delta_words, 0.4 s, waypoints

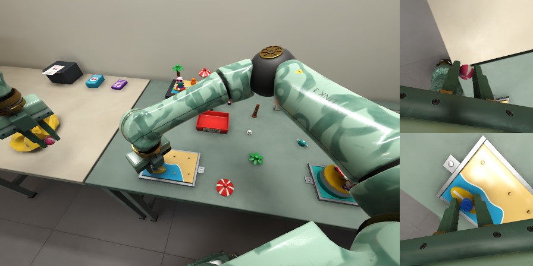R -147 461 245, -10 99 9, 71 1 70, 27. L -435 360 276, 1 100 -1, 62 0 79, 23. Base. Head -20 50. Camera 496, 0 77 64, 100 0 0

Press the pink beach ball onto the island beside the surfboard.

R away 1 tipnear 3 tipright 3 open 5 L right 0 close 22 B500500500
